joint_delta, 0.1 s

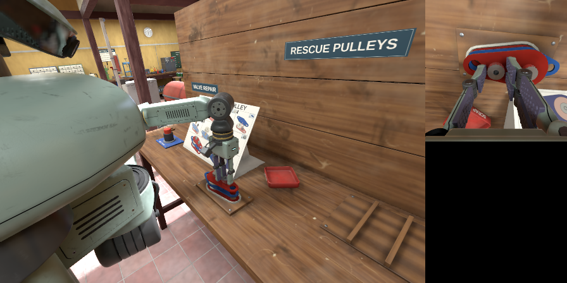R joints -66 106 68 129 64 97 124, 558 -17 83, 0 1 -100, 21 98 1, 32. Torso joints 605. Base. Camera 124 -324 467, 71 57 -42, 59 -80 -8

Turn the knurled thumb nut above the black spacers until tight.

R476548518500476450247500
